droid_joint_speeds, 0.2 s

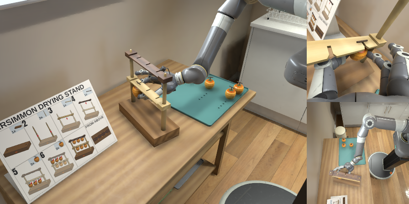R joints 6 80 28 98 -22 -55 69, 683 352 948, 63 69 -36, 77 -59 23, 47, tips 0 -36 176, 30 95 176, 0 34 178, -30 98 175. Torso joints 975. Camera -125 995 1622, 61 -54 -58, -66 -75 1

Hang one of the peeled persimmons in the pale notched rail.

[0.00, 0.01, 0.00, -0.01, 0.00, 0.00, 0.00, 0.69, 0.000, -0.039, 0.007, 0.000, 0.000, 0.000, 0.000, 0.052, 0.010, 0.000, 0.000, 0.000, 0.000]
